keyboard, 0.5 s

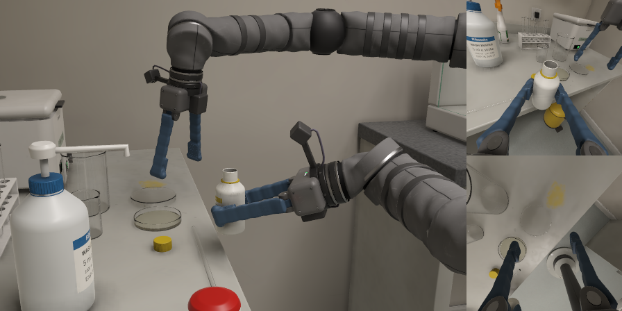R -113 300 980, -13 99 9, 49 -2 87, 112. L -7 311 761, -90 34 28, 30 0 95, 43. Camera 384, 0 28 96, 100 0 0

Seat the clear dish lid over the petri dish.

R> a40 f21 w10 e4 j1 L> w1 j1 x10
